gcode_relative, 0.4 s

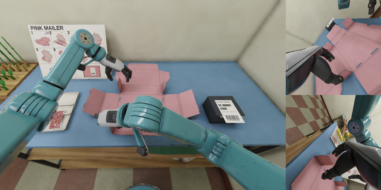R 393 105 102, 43 3 -90, 5 100 6, 73, tips 15 3 126, 21 90 126, 4 91 125. L 623 119 108, 13 -1 -99, 3 100 0, 67, tips 15 -8 124, 21 -89 125, 4 -91 125. Base. Head 0 50. Camera 185 0 504, 64 0 -76, 0 -100 0

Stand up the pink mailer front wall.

T1 G91 G1 X-6.2 Y24.6 Z-0.1 A-2.9 B-1.8 C1.1 S46.1
T1 M100 (thumb) 0.1 10.7 0.4
T1 M100 (index) 0.0 -14.5 -0.1
T1 M100 (middle) 0.0 -14.5 0.0
T2 G91 G1 X17.6 Y12.7 Z-0.5 A0.0 B0.0 C0.0 S41.2
T2 M100 (thumb) -0.1 -5.7 0.0
T2 M100 (index) -0.1 9.9 0.0
T2 M100 (middle) 0.0 13.9 0.1
